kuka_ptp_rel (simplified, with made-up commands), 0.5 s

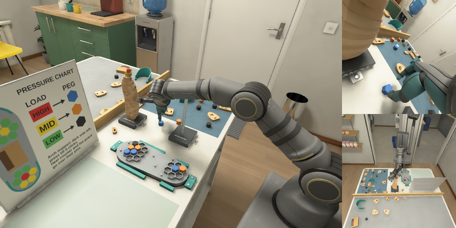R joints -6 53 0 58 -40 60 86, 649 -35 49, 0 0 -100, 46 -89 0, 21, tips 13 16 104, 13 62 105, 5 37 62. Torso joints 514. Base. Camera 156 534 596, 50 -64 -58, -76 -65 7

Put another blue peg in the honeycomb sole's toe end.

PTP_REL {A1 -0.40, A2 0.43, A3 -0.25, A4 -0.07, A5 0.02, A6 0.29, A7 1.02}
GRIP(21.0)
